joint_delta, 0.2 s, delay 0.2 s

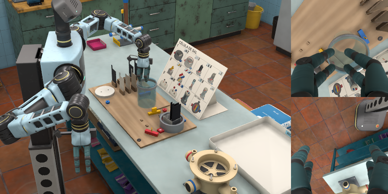R joints 109 147 -80 136 -86 115 79, 131 -489 319, 0 0 -100, 0 100 0, 112, tips 19 -66 131, 19 66 131, -19 66 131, -19 -66 131. L joints 91 70 -102 114 -94 79 118, 425 290 193, 1 -1 -100, 30 95 0, 18, tips 19 17 131, 19 -17 131, -19 -16 131, -19 17 131. Torso joints 824. Base. Camera 248 -1570 1248, 8 84 -53, 100 -10 0

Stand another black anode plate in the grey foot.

R500500500501500500500500t500500500i500500500m500500500r500500500 L481737496576474495123499t500501500i500500500m500500500r500500500 B500500500
